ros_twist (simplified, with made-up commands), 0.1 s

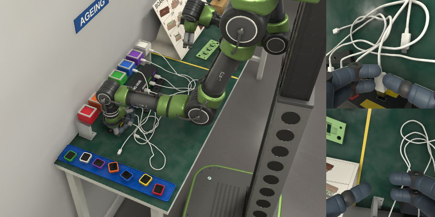R 338 -288 157, 8 1 -100, -15 99 0, 23, tips 0 -21 129, 12 19 130, -12 19 130. L 475 130 38, -27 -54 -80, 28 75 -60, 5, tips 0 11 128, 12 -8 129, -12 -13 132. Base. Camera 36 1174 1292, 19 -67 -72, -96 -27 0

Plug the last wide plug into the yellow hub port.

right_twist: {linear: {x: 0.000, y: 0.000, z: 0.000}, angular: {x: 0.00, y: 0.00, z: 0.00}}
right_gripper: {position: 0.023}
right_thumb: {thumb_x: 0.000, thumb_y: 0.000, thumb_z: 0.000}
right_index: {index_x: 0.000, index_y: 0.000, index_z: 0.000}
right_middle: {middle_x: 0.000, middle_y: 0.000, middle_z: 0.000}
left_twist: {linear: {x: 0.019, y: 0.003, z: 0.005}, angular: {x: 0.02, y: -0.07, z: 0.00}}
left_gripper: {position: 0.000}
left_thumb: {thumb_x: 0.000, thumb_y: 0.000, thumb_z: 0.000}
left_index: {index_x: 0.000, index_y: 0.011, index_z: 0.001}
left_middle: {middle_x: 0.000, middle_y: 0.000, middle_z: 0.000}
cmd_vel: {linear: {x: 0.000, y: 0.000}, angular: {z: 0.00}}
